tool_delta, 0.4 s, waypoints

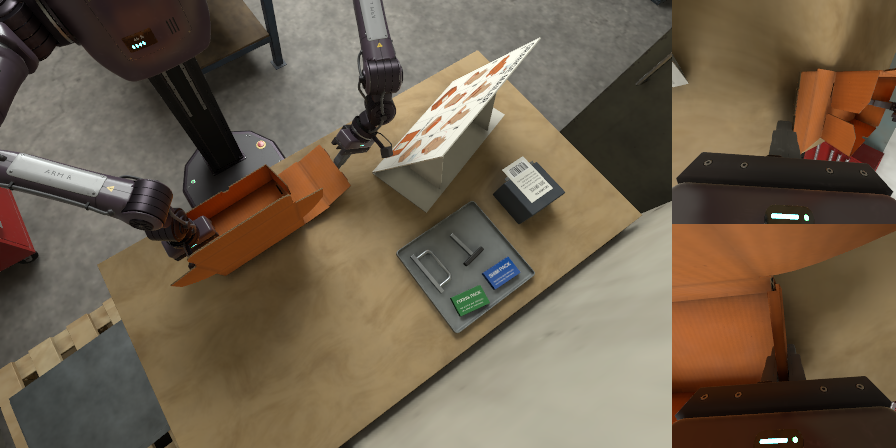R -329 873 231, 4 100 3, -83 5 -56, 9. L 3 860 459, -51 79 -35, -65 -62 -45, 0. Base. Camera 1786, 1 95 32, 100 -1 0

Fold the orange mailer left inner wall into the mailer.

R500495502497500500495 L499574481502501500526
